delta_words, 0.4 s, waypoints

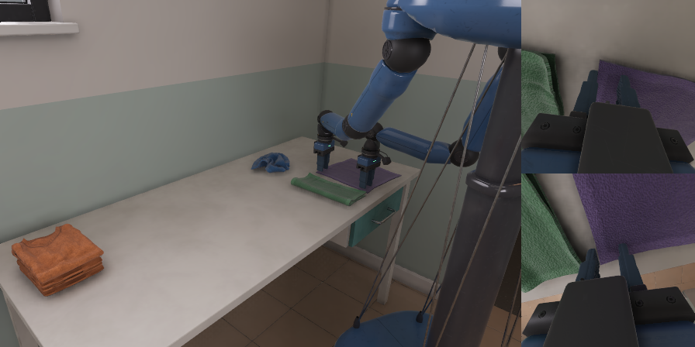R 443 652 1410, 0 100 0, 77 0 64, 30. L 291 652 1579, 0 100 0, 66 0 75, 30. Base. Camera 1484, 1 40 92, 100 -2 0

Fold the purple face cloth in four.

R down 6 tipaway 0 L down 8 B500500500
